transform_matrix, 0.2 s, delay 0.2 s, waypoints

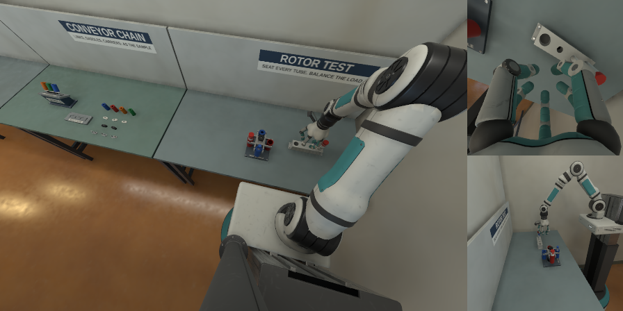R 526 -96 978, 0 1 -100, -40 -92 -1, 44, tips 0 -30 147, 28 -9 146, 17 24 147, -18 24 147, -29 -9 147. Base. Camera 2 201 1724, 41 10 -90, 24 -97 0
matrix: 0.918 -0.396 0.003 0.526 -0.396 -0.918 0.010 -0.096 -0.001 -0.011 -1.000 0.978; gripper: 0.044; thumb: 0.000 -0.030 0.147; index: 0.028 -0.009 0.146; middle: 0.017 0.024 0.147; ring: -0.018 0.024 0.147; little: -0.029 -0.009 0.147
base: 0.000 0.000 0.000

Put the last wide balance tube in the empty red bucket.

matrix: 0.884 -0.467 0.004 0.542 -0.467 -0.884 0.001 -0.144 0.004 -0.002 -1.000 0.973; thumb: 0.000 -0.029 0.147; index: 0.029 -0.009 0.146; middle: 0.018 0.024 0.147; ring: -0.017 0.024 0.146; little: -0.028 -0.010 0.147
base: 0.000 0.000 0.001
